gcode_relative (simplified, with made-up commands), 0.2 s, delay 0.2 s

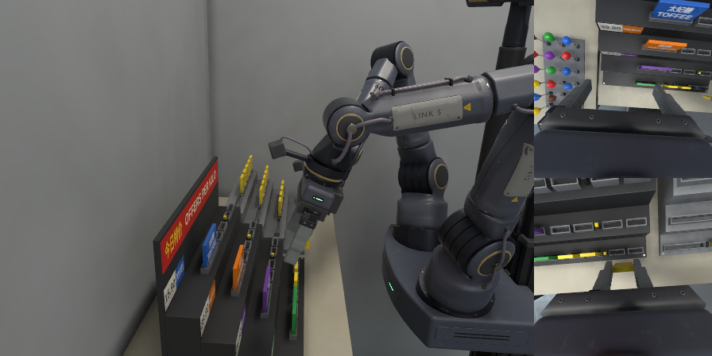R 389 1 139, 34 -1 -94, -1 -100 0, 35. L 424 333 274, 34 0 -94, 0 -100 0, 107. Base. Camera 421 1008 620, 7 -94 -33, -100 -8 2

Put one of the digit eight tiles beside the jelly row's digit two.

T1 G91 G1 X10.3 Y0.9 Z-22.1 A0.0 B0.0 C0.0 S27.1
